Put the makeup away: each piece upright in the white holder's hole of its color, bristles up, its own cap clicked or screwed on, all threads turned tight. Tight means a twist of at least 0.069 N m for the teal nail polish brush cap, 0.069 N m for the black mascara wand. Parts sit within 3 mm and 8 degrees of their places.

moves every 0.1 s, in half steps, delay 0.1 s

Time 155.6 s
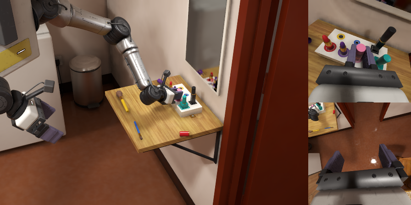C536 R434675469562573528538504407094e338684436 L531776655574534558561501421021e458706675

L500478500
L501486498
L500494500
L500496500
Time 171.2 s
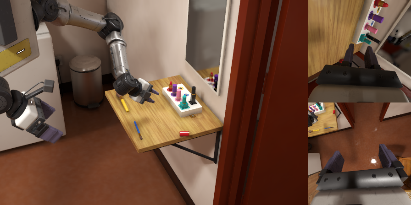C536 R434675469562573528538504407094e338684436 L500765630565564541545424547031e449705685

L478500439438428489500
L478502440442424489500
L477504442447422490500
L478506440451418490500
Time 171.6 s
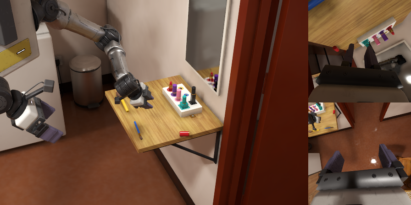C536 R434675469562573528538504407094e338684436 L495765617549578540502453588031e447716677

L478510443456416490500
L480512444459414492500
L480514448465412493500e469558422
L481518451471410491500e467554417
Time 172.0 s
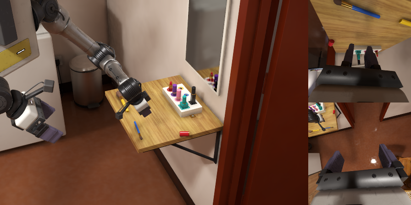C536 R434675469562573528538504407094e338684436 L492766607532587538452480586031e441731663

L483524455475408491500e482536432
L483532459479406493500e505512453
L488534471485412494500e509504466
L491540484491422495500e489514465
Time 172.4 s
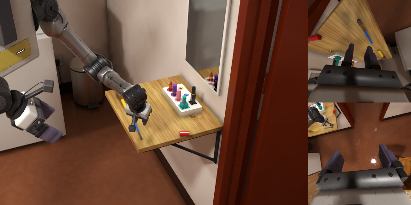C536 R434675469562573528538504407094e338684436 L487772597509593535405498532031e438738649

L489540492495440497500e478520470
L491534500496462498500
L498522504498482499500
L502512505
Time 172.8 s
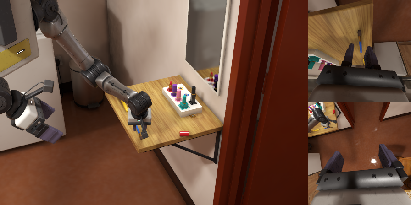C536 R434675469562573528538504407094e338684436 L486779595498594533400500496031e435741643

L501506503
hold
hold
hold
